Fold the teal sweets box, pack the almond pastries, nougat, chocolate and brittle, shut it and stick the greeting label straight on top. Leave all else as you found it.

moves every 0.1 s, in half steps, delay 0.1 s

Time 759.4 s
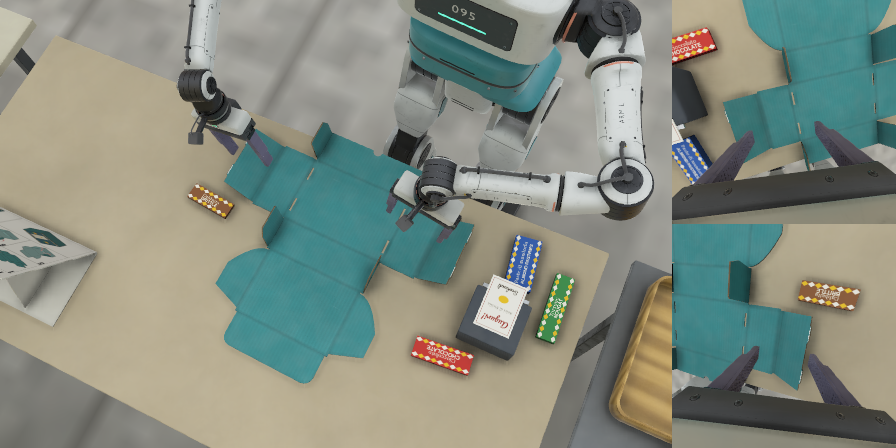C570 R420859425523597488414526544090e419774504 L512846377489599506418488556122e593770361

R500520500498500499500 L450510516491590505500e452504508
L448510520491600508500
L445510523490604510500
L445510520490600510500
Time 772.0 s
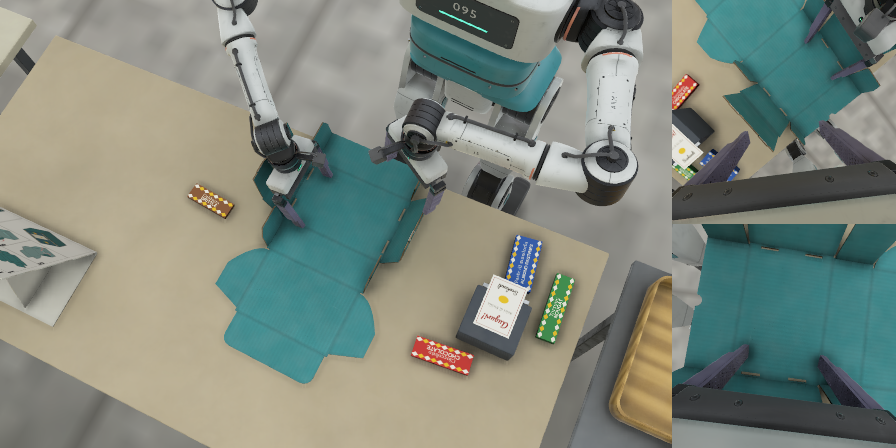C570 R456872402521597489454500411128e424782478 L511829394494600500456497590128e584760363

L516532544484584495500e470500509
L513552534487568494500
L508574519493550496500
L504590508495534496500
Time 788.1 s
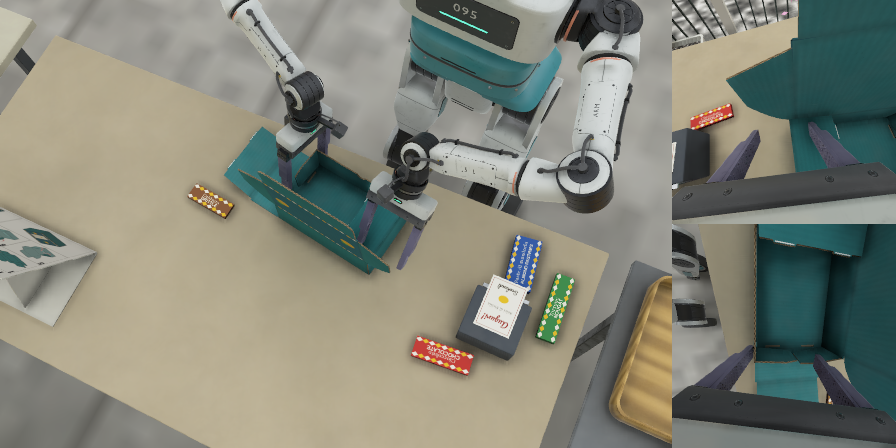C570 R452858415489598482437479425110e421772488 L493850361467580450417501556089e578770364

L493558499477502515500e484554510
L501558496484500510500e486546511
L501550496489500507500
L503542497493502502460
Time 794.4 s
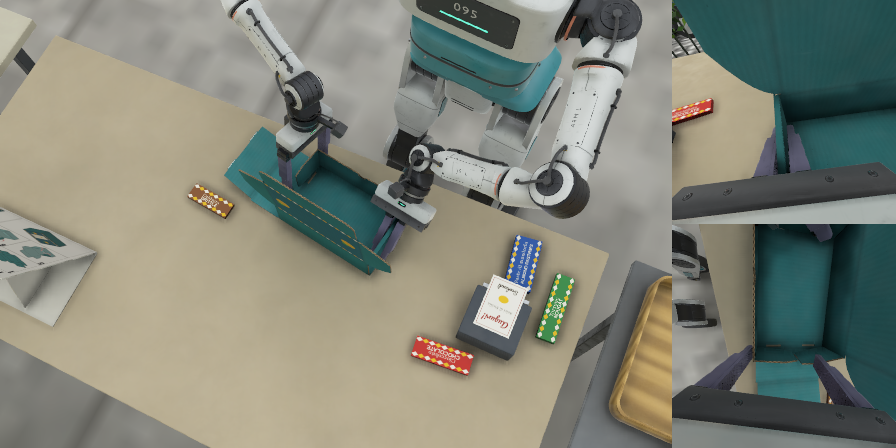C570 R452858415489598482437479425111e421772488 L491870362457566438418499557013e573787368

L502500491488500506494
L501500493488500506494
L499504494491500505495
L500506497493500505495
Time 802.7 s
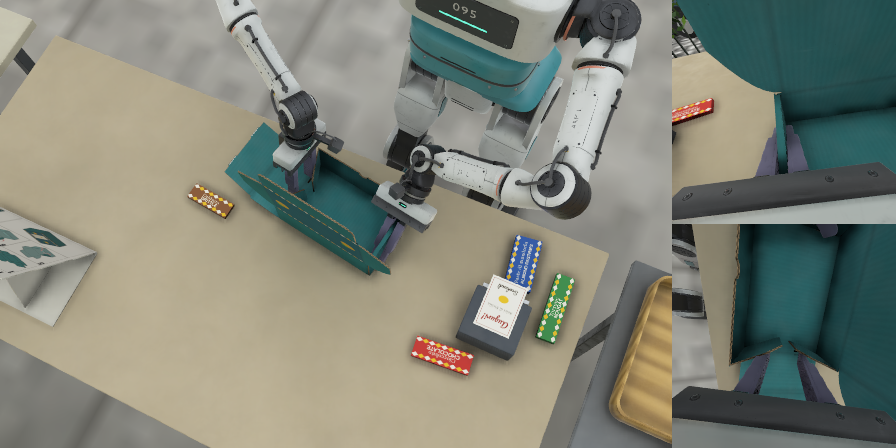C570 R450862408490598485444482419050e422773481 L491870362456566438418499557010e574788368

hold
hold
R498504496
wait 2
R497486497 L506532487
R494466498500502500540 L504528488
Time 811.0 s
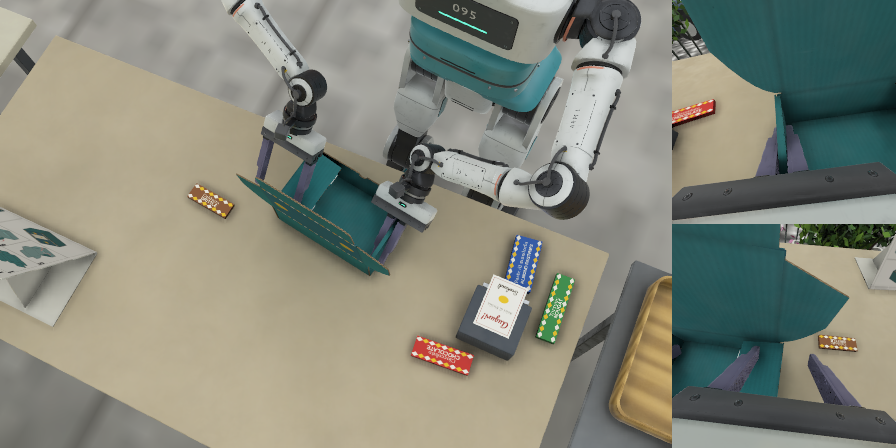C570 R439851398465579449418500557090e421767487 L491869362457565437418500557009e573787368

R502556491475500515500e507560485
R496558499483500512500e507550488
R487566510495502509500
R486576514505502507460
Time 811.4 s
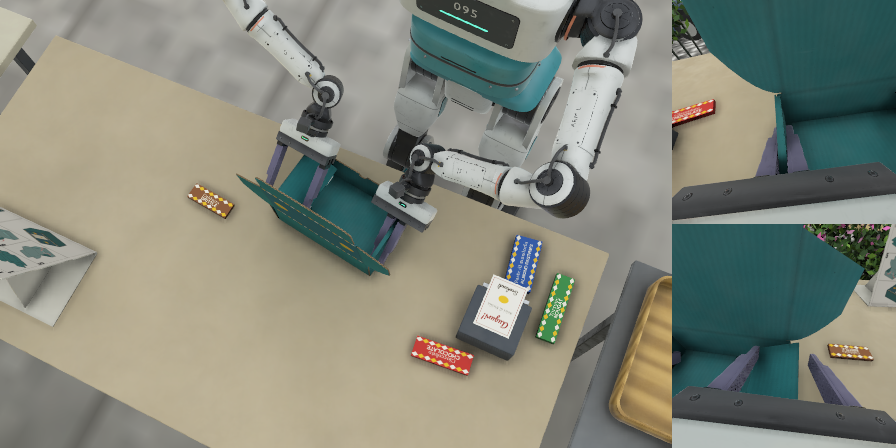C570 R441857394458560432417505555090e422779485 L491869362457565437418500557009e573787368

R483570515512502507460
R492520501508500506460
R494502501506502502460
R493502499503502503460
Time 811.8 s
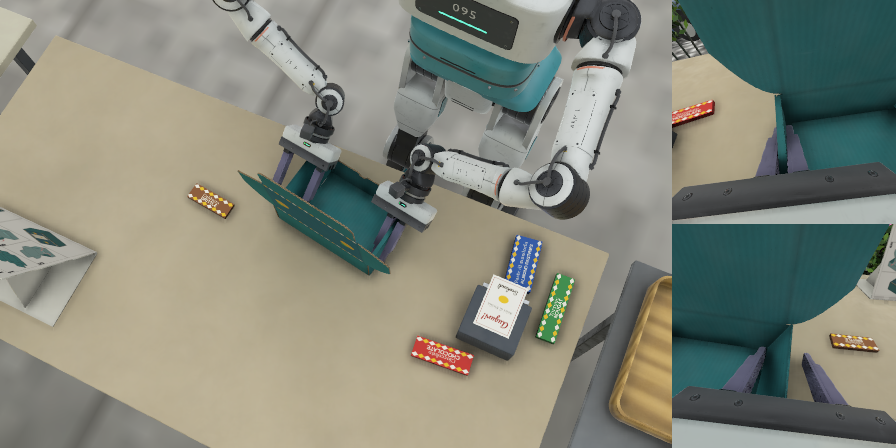C570 R441866396457562434417501555057e423784483 L491869362456565438418499558009e573787368

R486502501502502504460
hold
hold
hold
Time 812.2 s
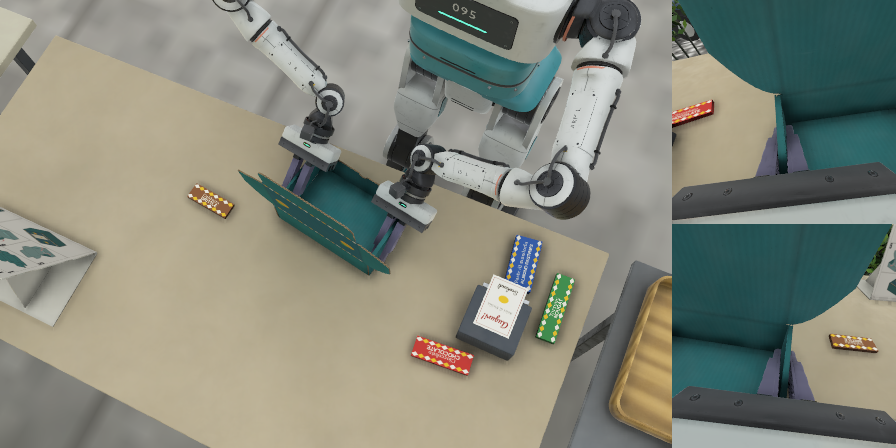C570 R440866396456561434417500556013e423784483 L491869362456565438418499557009e574787368

hold
R494502501500502500497
hold
R496500499
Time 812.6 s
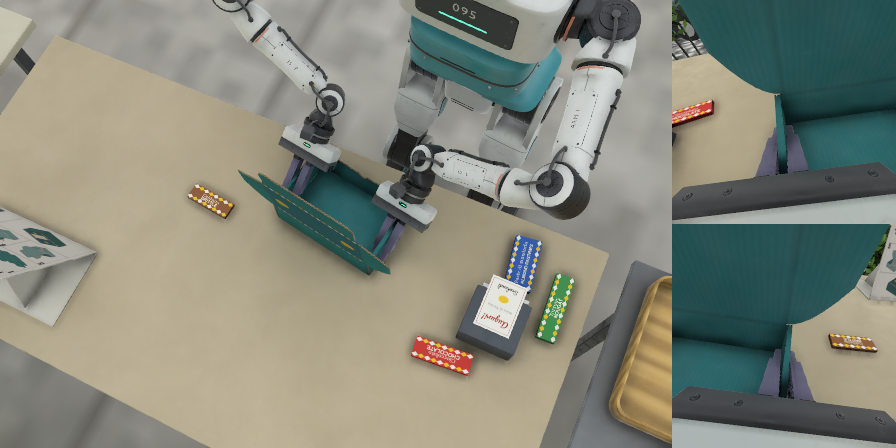C570 R440866396456561434417501556011e423784483 L491869362456565438418499557009e574787368

hold
hold
hold
hold
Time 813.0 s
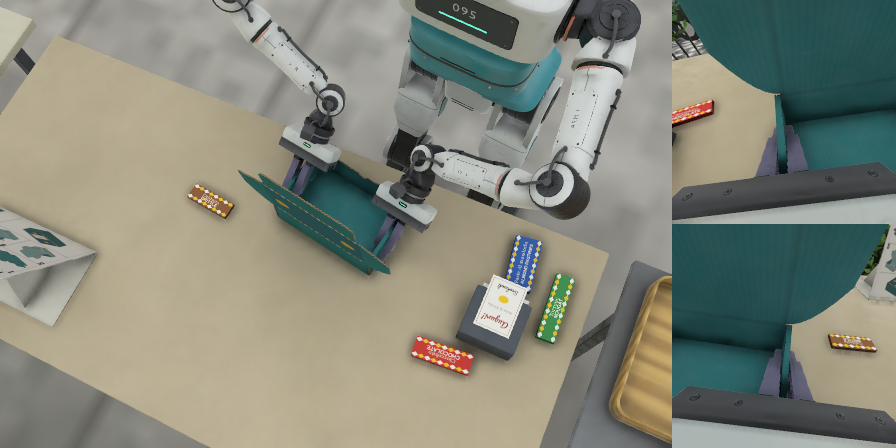C570 R440866396456561435417500556011e423784483 L491869362456565438418499557009e574787368

hold
R494512501
R493522502500500500500
R493530502499502502500
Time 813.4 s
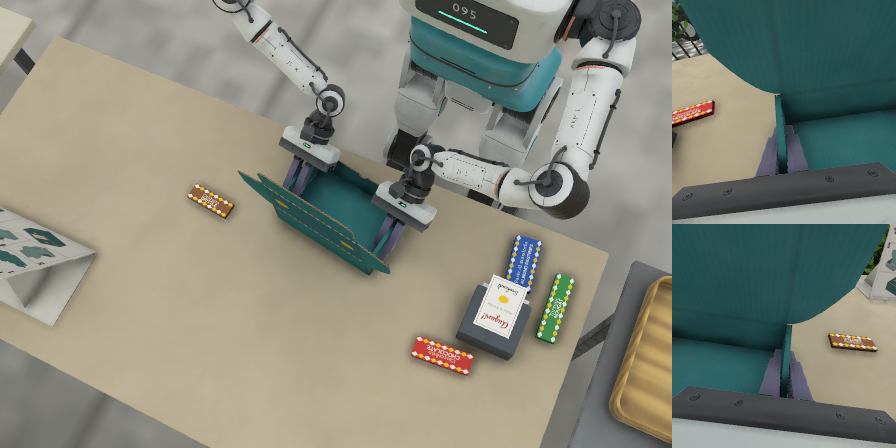C570 R439867396455561434417501556010e423785483 L491869362456565438418500557009e573787368

R492542504
R492548506499502502500
R491550505
R491550505
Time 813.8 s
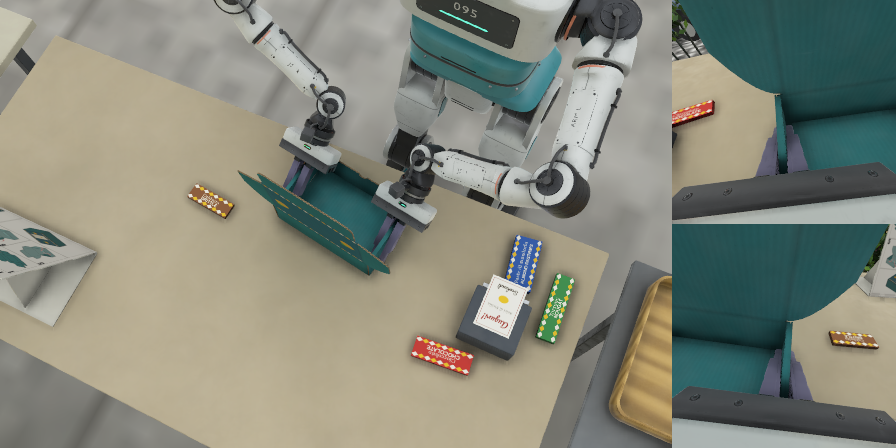C570 R439869397455562436418501557010e423786483 L491869362456565438418499557009e573787368

R489546504494502508497e509530492
R489544504491502508503e509532492
R487542503488502508497
hold
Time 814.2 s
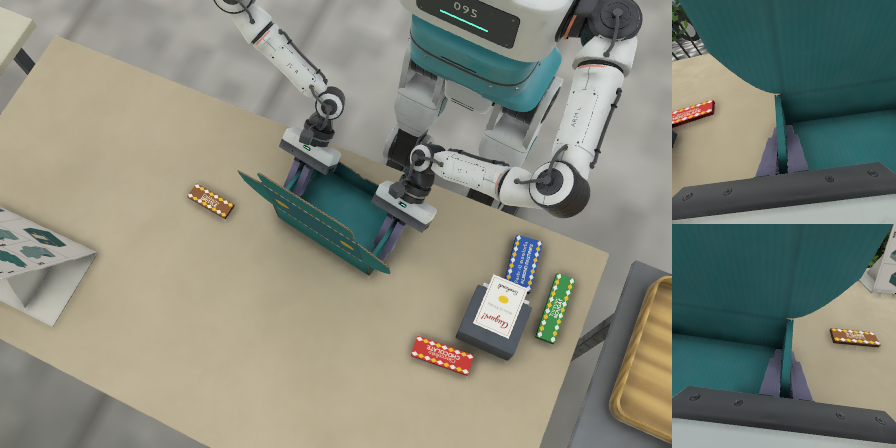C570 R440870397456564437418500557010e423785482 L491869362456565438418499557009e573787368

hold
R486544504491502508495
hold
hold
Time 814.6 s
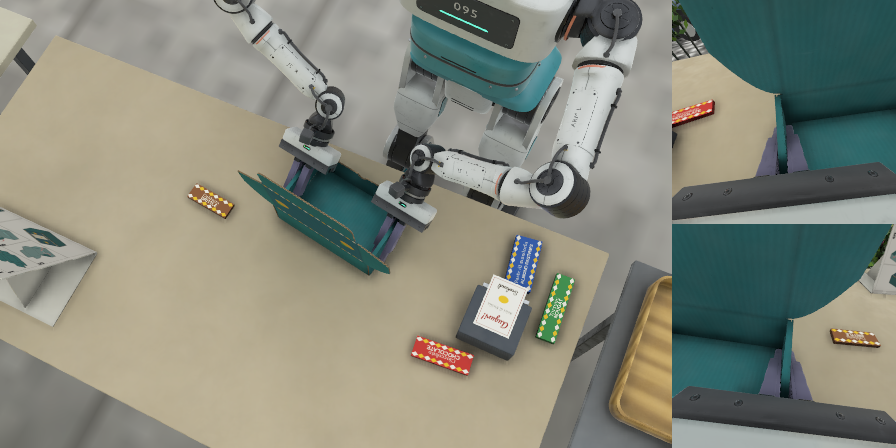C570 R440869397456564437418500557009e423785482 L491869362456565438418499557009e573787368

R489542504489502507497
R487542503491502508497
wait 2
R489542501488502508497
R489542501488502508497
R487542503491502508510
R489544507489504507500
R488542508
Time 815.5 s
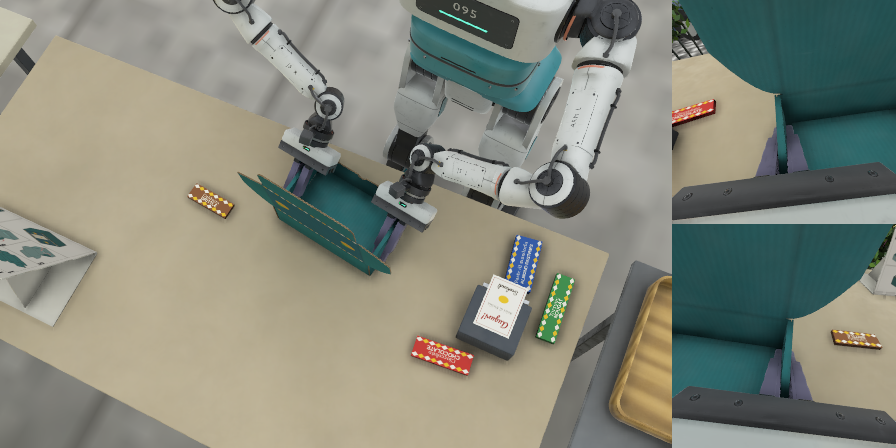C570 R440869396457564437417500556009e423785482 L491869362457565437417499556009e573788368

hold
hold
R487542510490504510490
hold
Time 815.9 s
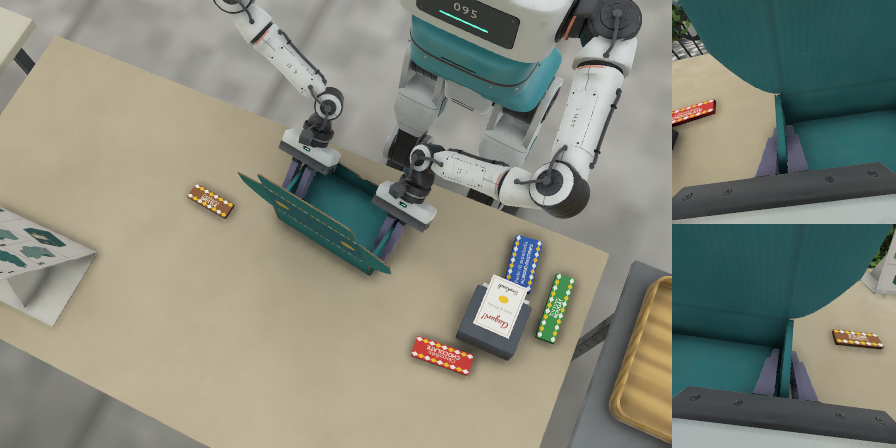C570 R440869396458564436417501556019e423785482 L491869362457564437417500556009e573788368

hold
hold
R488544508491504508500
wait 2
R491530505491502508535 L501516493489500507536
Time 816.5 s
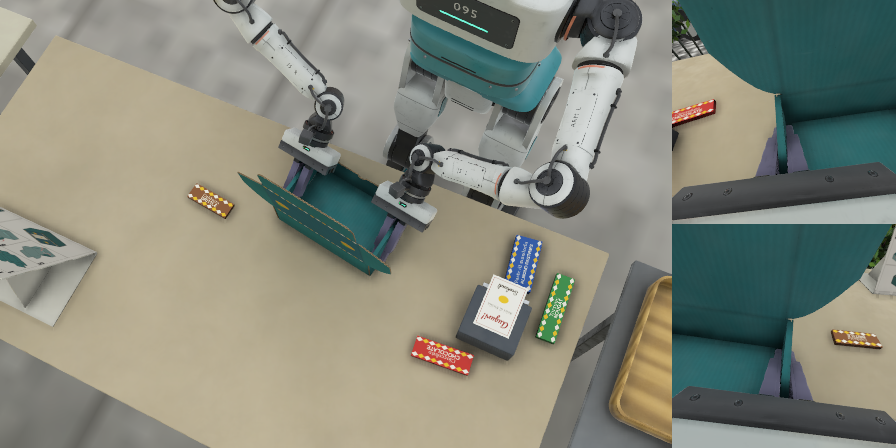C570 R440869396457564436417501556010e423785482 L491869362457564437417500556009e573788368

R493518502492502506500 L498508493
R496506499492502506500 L497500495491500505500
R497494495491500508500 L495494493492500504500
R497494495
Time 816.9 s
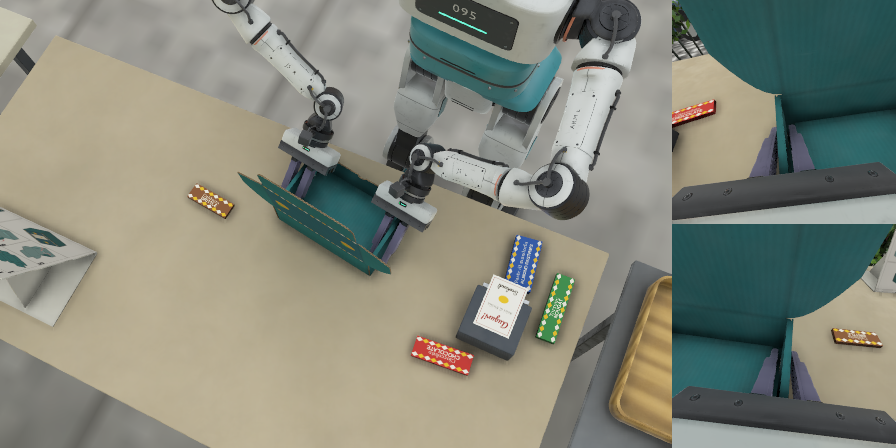C570 R440870396457565437418500557033e423785482 L491869362457564437417500556030e573788368

R497498497493500505500 L497500497
hold
hold
hold
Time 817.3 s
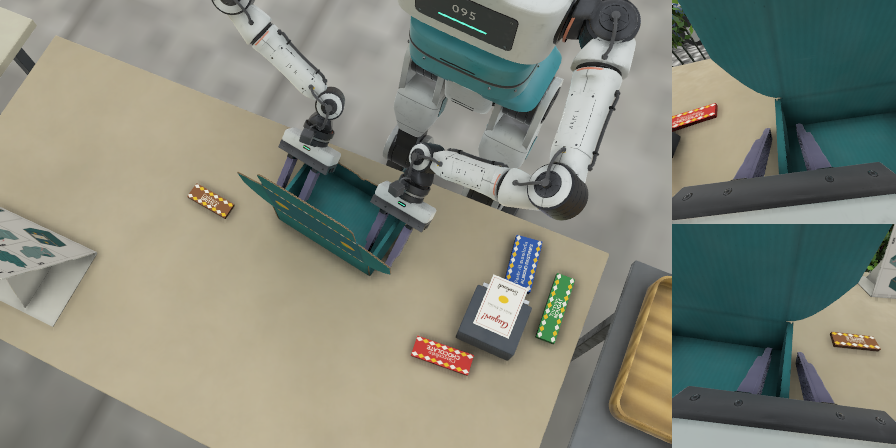C570 R440868396456562436417500556045e423785482 L490868361456562435417500556045e573788368

hold
E509502
E532507
E563514
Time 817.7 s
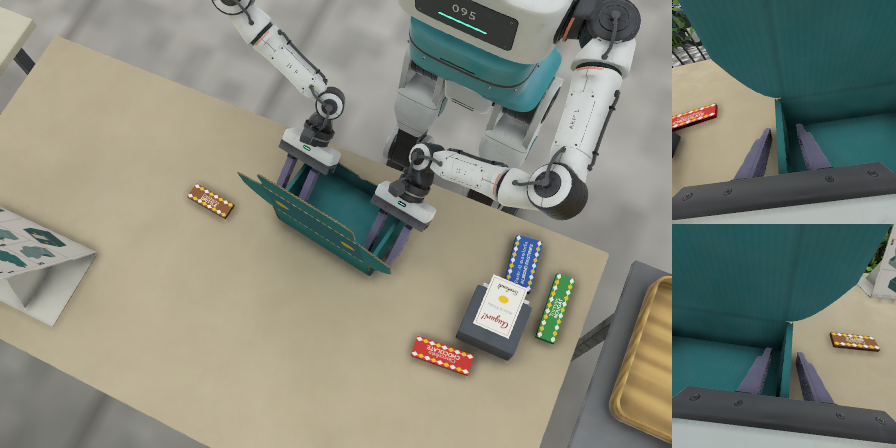C570 R439868396456562435417500556045e423786482 L490868361456562435417500556045e573788368

E588519
E594520
E578517
E548510
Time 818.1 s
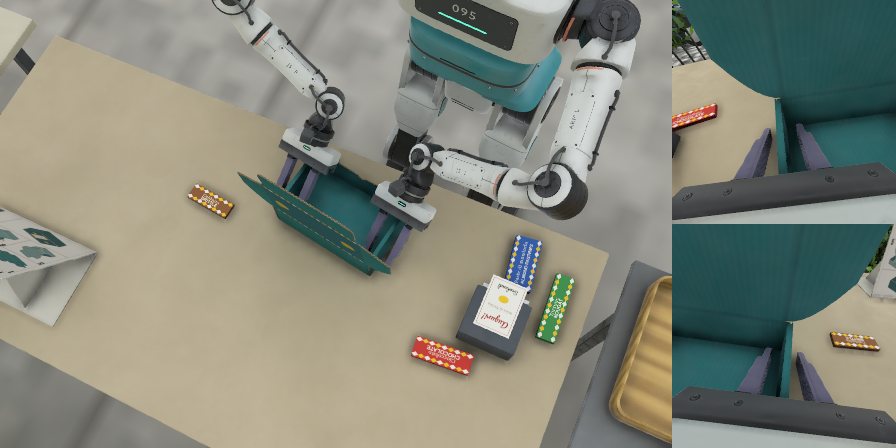C570 R439868396456562435417500556045e423786482 L490868361456562435417500556045e573788368

hold
hold
hold
hold
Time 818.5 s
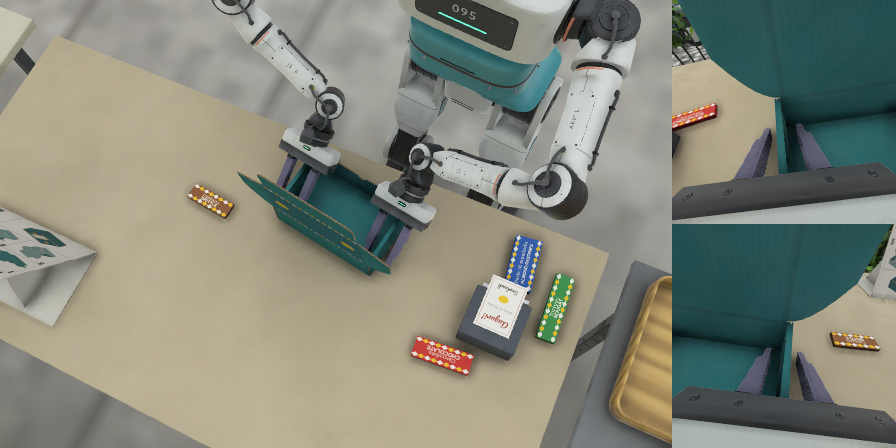C570 R439868396456562435417500556045e423786482 L490868361456562435417500556045e573788368

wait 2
R500488500e497488499 L500488500
R500468500 L500468500
R500442500 L500440500e505464491
R501426502 L501424502e508448488
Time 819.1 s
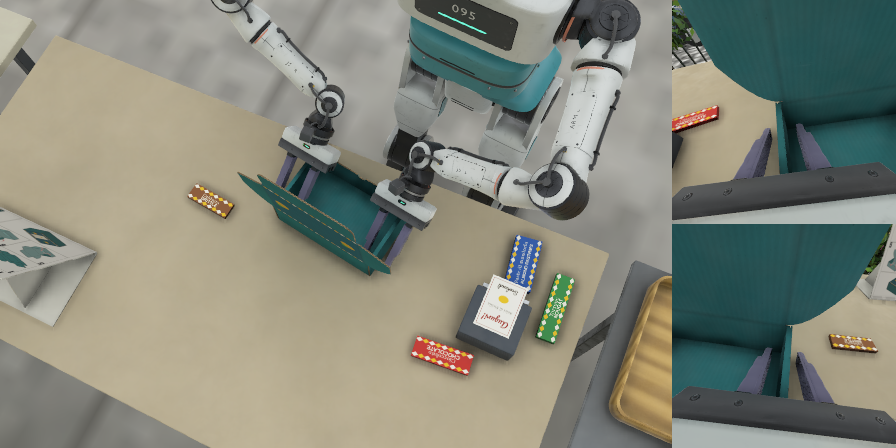C570 R439865396456562435417500556045e423783483 L490865361456562435417500556045e574786367

R500418504502500499500 L502414499e511444489
R500420515505500496500 L510420498504498498540e518448490
R502438542515500489500 L525440498508496494540e530454488
R504460572525500483500e494470533 L545466499511496491540e540464488
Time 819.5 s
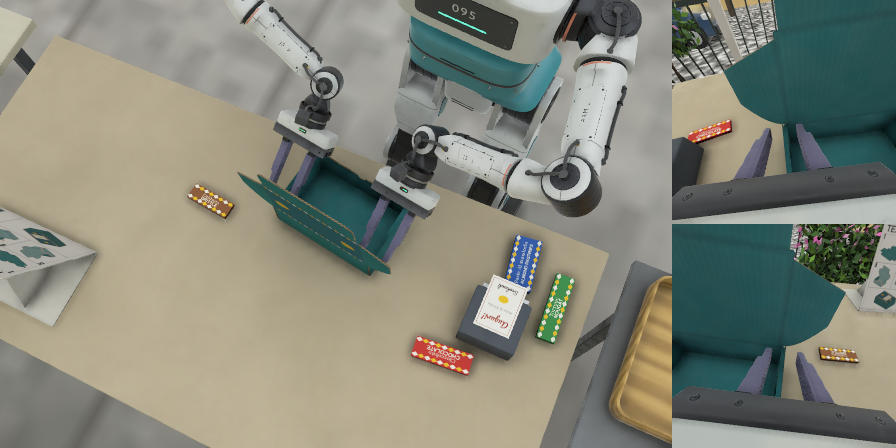C570 R440848398457564436417500556045e420773488 L491847361456563436417500556045e577774365

R506484593533500480500e495462582 L571492499519492488535e557476485
R508498603535498475500 L589508496524490486500
R509506611539500473500 L602518497528490484500
R511508615541502472500 L610520498532488483500
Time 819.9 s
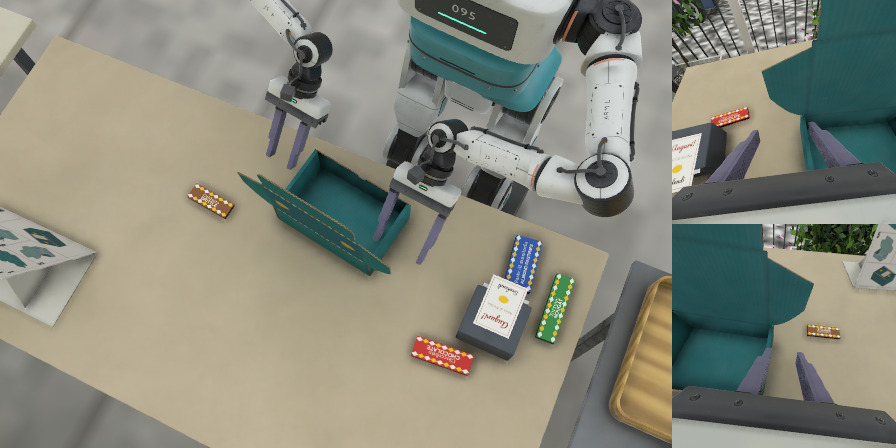C570 R441842417468582452417500556045e420765506 L506844361465574443414500552090e589768362

R511506615539500473500 L610518498532488483500e592478503
R511506615539500475500 L610520500532488483500
R511506610539500475500 L610522500532488483500
R509504600536500477500 L608522501532488484500
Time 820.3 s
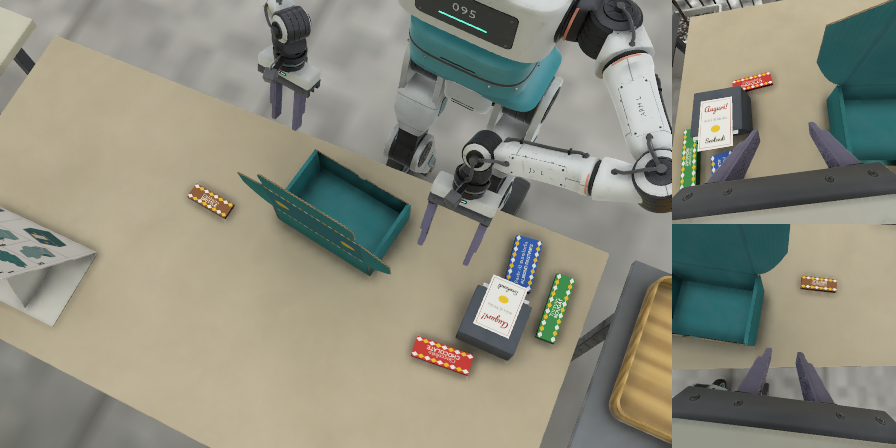C570 R443843442485596478417500556045e422765524 L530847360480589460410499544090e611765362

R506502578527502482500 L608520499532490484500
R504502552519502488500 L606520499532490484500
R501502528513500495500 L601522499531488487500
L595520500528490489500
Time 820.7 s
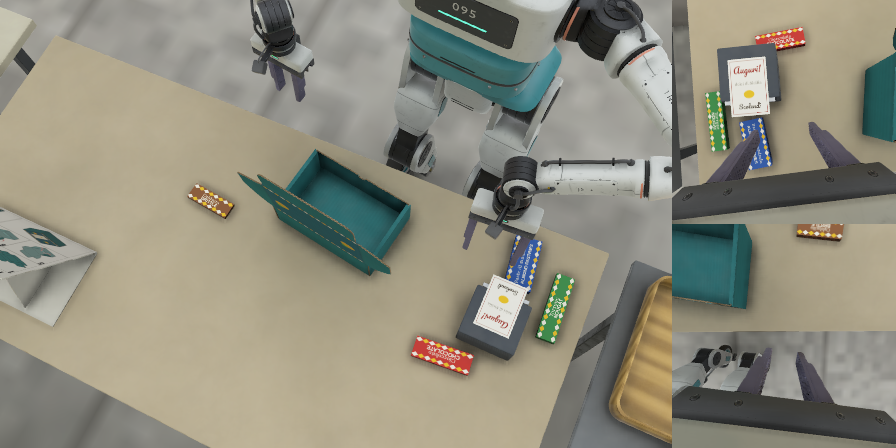C570 R445844459499600497417501556045e425768532 L554852361492598482407499537090e631766368

L574516500522492491500
L548510500514494492500
L522506500507498495500
L506502500
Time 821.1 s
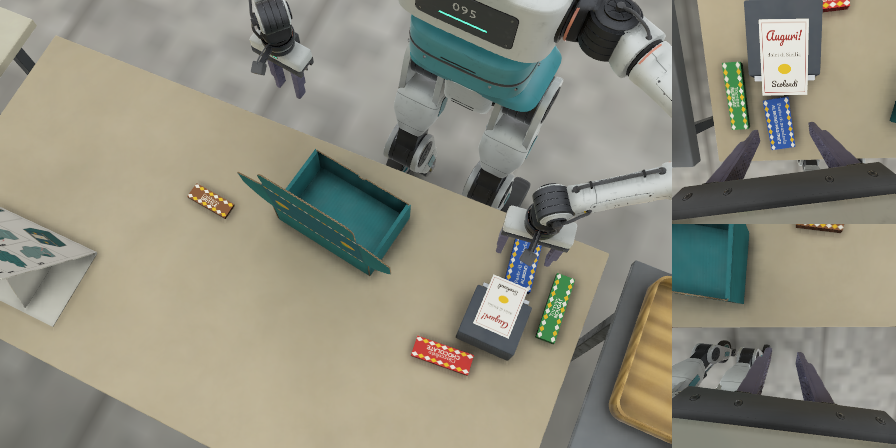C570 R445844460500600500417500556045e425767531 L570855361499600499405500531090e642767374

R500500500
hold
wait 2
R501498502
hold
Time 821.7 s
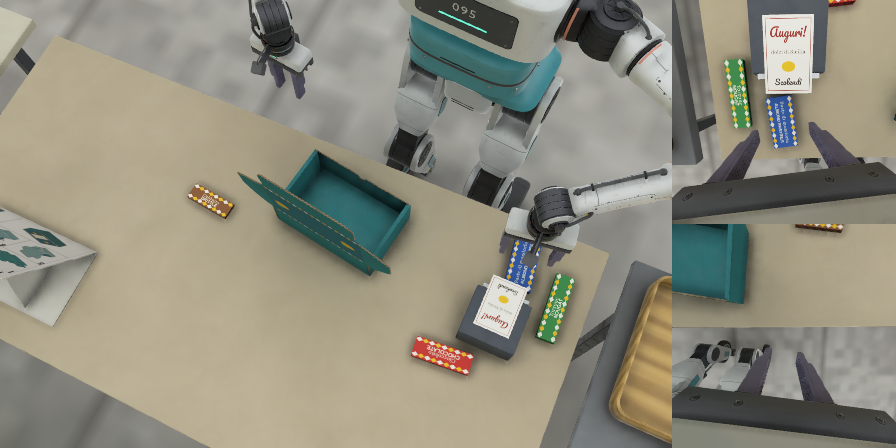C570 R445844460500600500417500556045e425767531 L571856361500600500405500531090e642767374

R499498503 L503498501
hold
L500500500
hold
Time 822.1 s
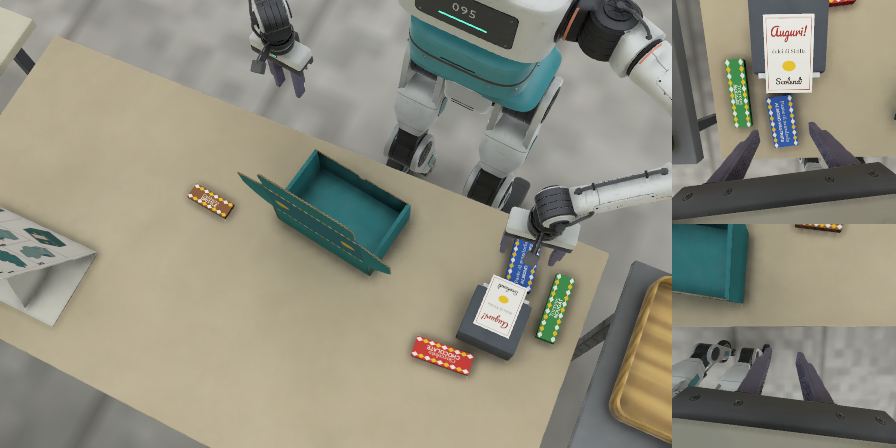C570 R445843460500600500417500556045e425767532 L571855361500600500405500531090e642767374

L500506500
L500516500
L502530499e492502497
L503546501e493506494
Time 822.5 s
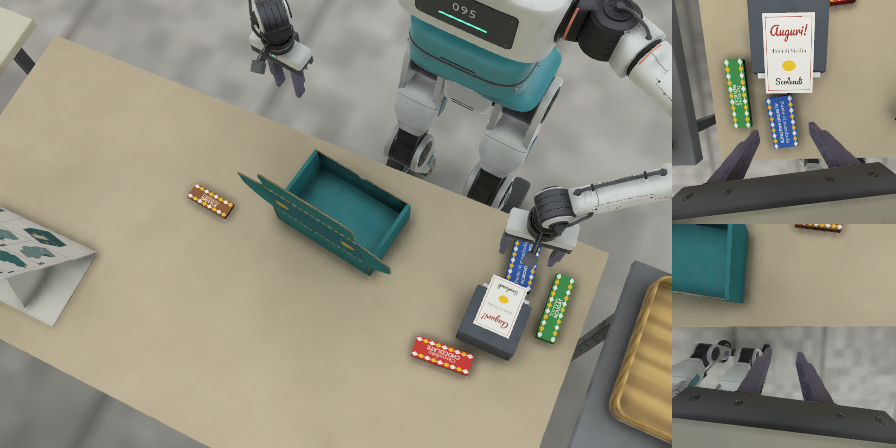C570 R445843460500600500417500556045e425767532 L571857361500600500405500531090e642768374

L503554501e491516493
L504554500e488514492
L504544498500500500460
L500532500
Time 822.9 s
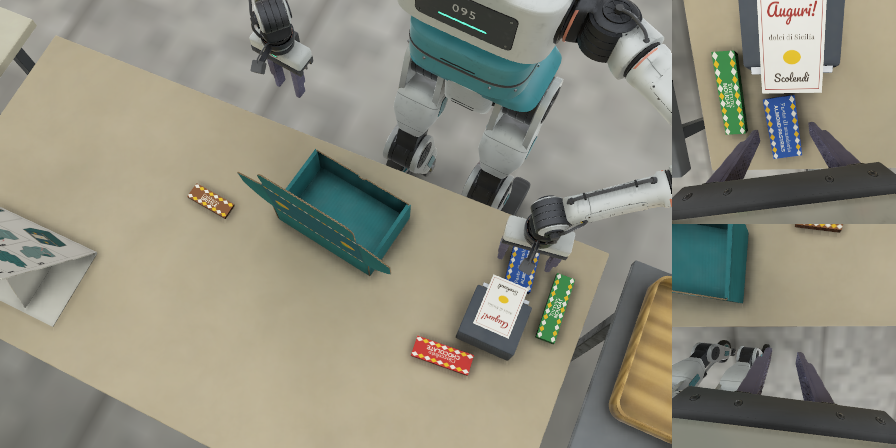C570 R445843460500600500417500556045e425768532 L572868361500600500405500531090e640770372

L500522500
hold
hold
hold
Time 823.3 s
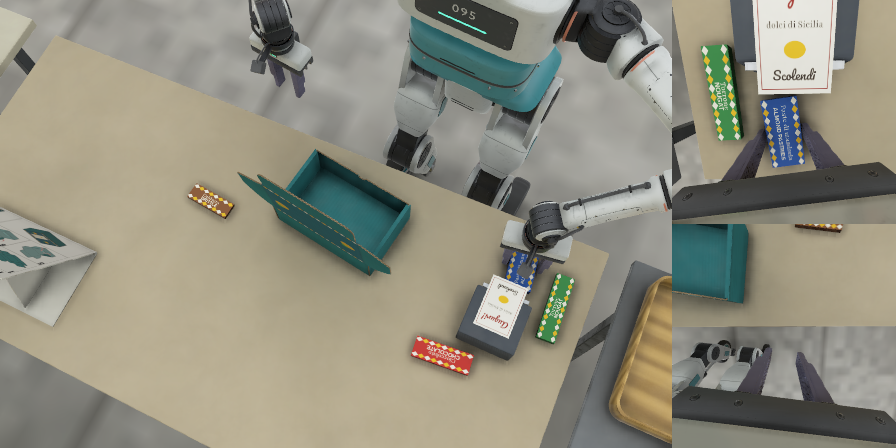C570 R445843460500600500417500556045e425768532 L572873361500600500405500531058e638772371

hold
L500498500500500500492
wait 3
R500490500 L500484500
R500482500 L498466501
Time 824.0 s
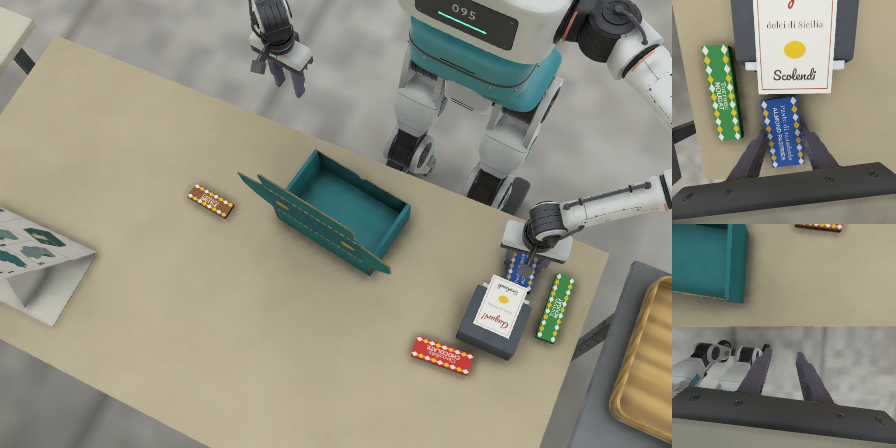C570 R445843460500600500417500556045e425768532 L572873361500600500405500531057e638772371

R500478500 L490448506
R501480502 L479440513500502500500
R500488500 L454446525500504500500
R500496500 L430458540500506500500e445480471
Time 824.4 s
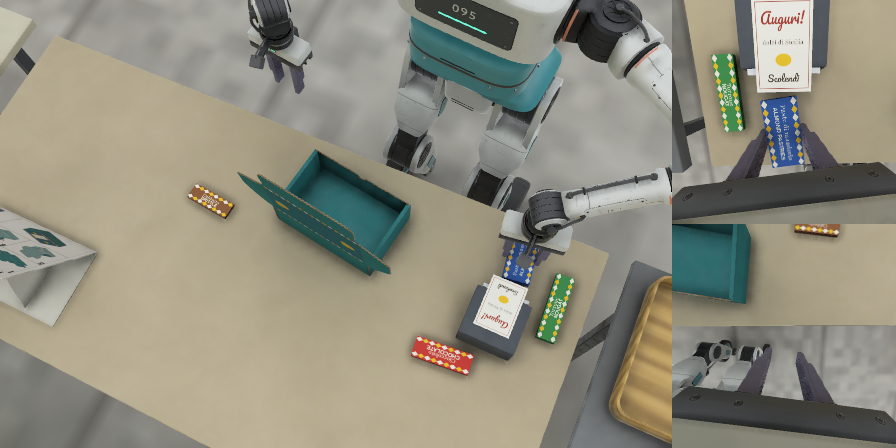C570 R445839460500600500417500556045e426768533 L569861363500600500405500532057e640769372

L416468543500508500500e423480465
L411470541502508499500e415484466
L409472538502508499500e408486471
L408474534500508500500e408484477
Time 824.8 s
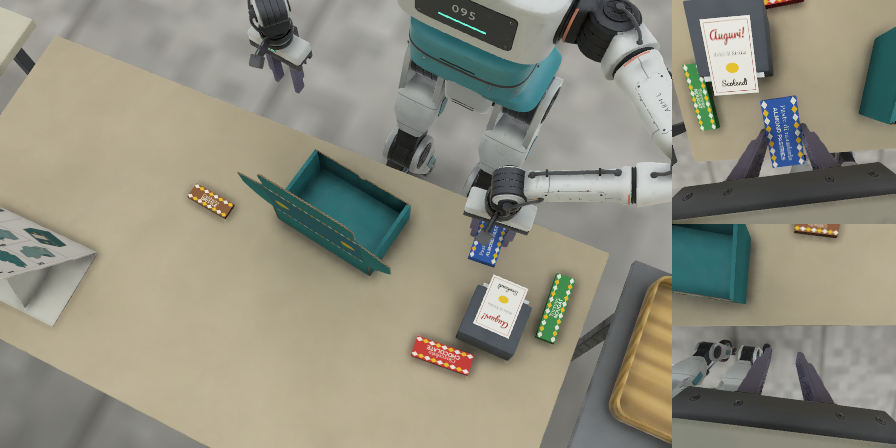C570 R445838460500600500417500556045e426768532 L550854372501600500407501537057e624765365

L405474526499508503500e403488486
L403472521501510502500e404488492
L401476517501510502500
L400480515499510503500
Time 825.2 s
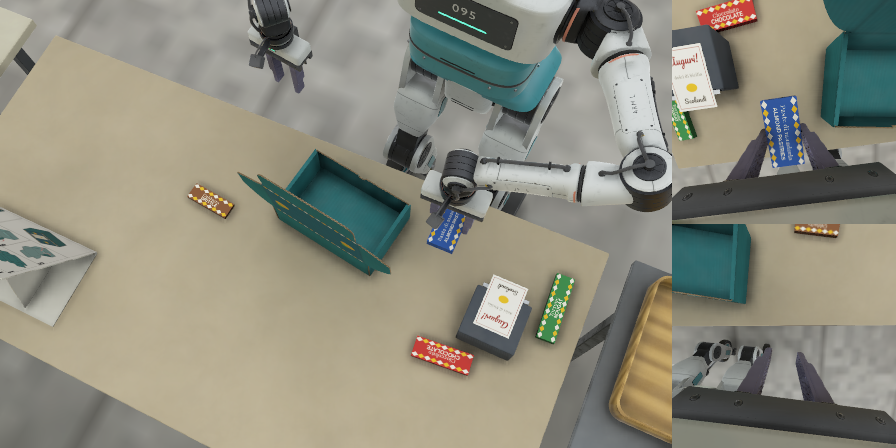C570 R445838460500600500417499556045e426768532 L529848377501600500410501544057e602762362

L401484513499510503500
L400488509500510500500
L398492510501510502500e406504524
L398496510499510503500e411502530
